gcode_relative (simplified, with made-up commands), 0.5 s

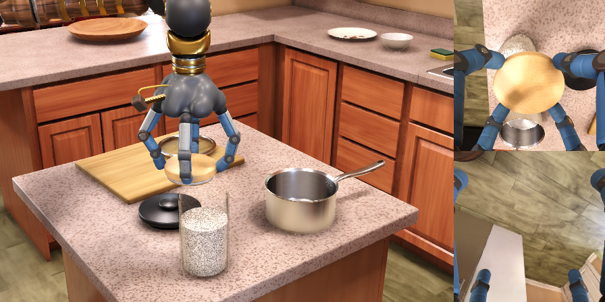R 564 -370 366, 9 5 -100, 77 -64 4, 195, tips 0 -110 179, 109 0 179, 0 109 179, -109 0 179. L 729 176 229, -2 -1 -100, -88 -47 2, 92, tips 0 55 178, 56 0 178, 0 -57 178, -55 0 178. Camera 1319 -663 708, -47 78 -41, 86 52 0

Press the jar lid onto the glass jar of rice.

T1 G91 G1 X-0.3 Y0.2 Z0.2
T2 G91 G1 X23.0 Y1.9 Z-7.4 A0.0 B0.0 C0.0 S76.7
